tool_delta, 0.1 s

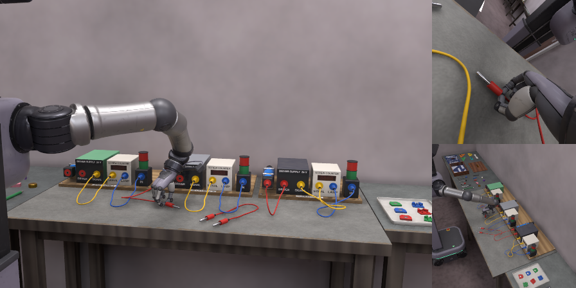R -162 471 1371, 0 100 0, -67 0 -75, 0, tips 14 31 90, 16 43 91, 6 36 55, -9 34 49. Base. Camera 469, 0 19 98, 100 -1 0

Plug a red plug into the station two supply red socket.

R500500500500500500501t502511494i503490493m500501499r500501498 B500500500
